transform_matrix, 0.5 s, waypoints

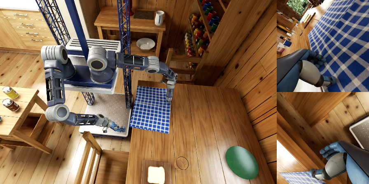R 433 303 -9, 0 100 0, 0 0 -100, 46, tips 13 10 104, 18 69 105, 3 68 105, -11 69 102. L 108 658 14, 0 -1 -100, -100 1 0, 44, tips 13 -11 105, 18 -67 105, 3 -68 105, -10 -68 102. Camera 866 434 1116, -59 -3 -81, -9 100 2
right matrix: 1.000 0.004 -0.003 0.433 0.003 0.000 1.000 0.303 0.004 -1.000 0.000 -0.009; gripper: 0.046; thumb: 0.013 0.010 0.104; index: 0.018 0.069 0.105; middle: 0.003 0.068 0.105; ring: -0.011 0.069 0.102
left matrix: -0.006 -1.000 0.003 0.108 -1.000 0.006 -0.005 0.658 0.005 -0.003 -1.000 0.014; gripper: 0.044; thumb: 0.013 -0.011 0.105; index: 0.018 -0.067 0.105; middle: 0.003 -0.068 0.105; ring: -0.010 -0.068 0.102

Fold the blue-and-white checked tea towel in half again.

right matrix: 1.000 0.004 -0.003 0.433 0.003 -0.001 1.000 0.303 0.004 -1.000 -0.001 -0.009; ring: -0.010 0.069 0.103
left matrix: -0.004 -1.000 0.001 0.147 -1.000 0.004 -0.003 0.662 0.003 -0.002 -1.000 0.057; thumb: 0.013 -0.011 0.104; index: 0.017 -0.068 0.106; middle: 0.004 -0.068 0.105
